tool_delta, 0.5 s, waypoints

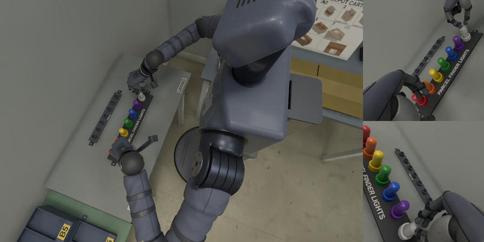R -211 822 458, 0 100 0, -98 0 -20, 5, tips 15 35 124, 24 54 126, 7 56 125, -10 40 66, -21 39 60. L -213 764 149, 0 100 0, 72 0 -69, 37, tips 15 -21 124, 24 -73 125, 6 -73 125, -10 -41 66, -21 -40 59. Base. Camera 1777, 0 94 34, 100 0 0

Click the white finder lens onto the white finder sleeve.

R500501502500500500495t500508500i500497500m500494500r500500499l500500500 L500501500500500500501t500500500i500500500m500500500r500500500l500500500 B500500500
